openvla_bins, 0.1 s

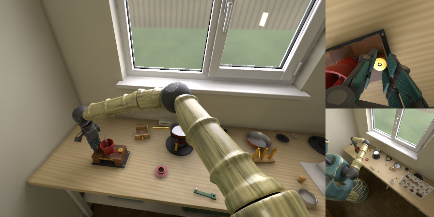R -386 217 854, 3 81 58, -73 -38 57, 22. Base. Camera 782, 0 -81 -59

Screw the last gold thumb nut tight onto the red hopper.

129 128 128 128 160 151 26 128 128 128
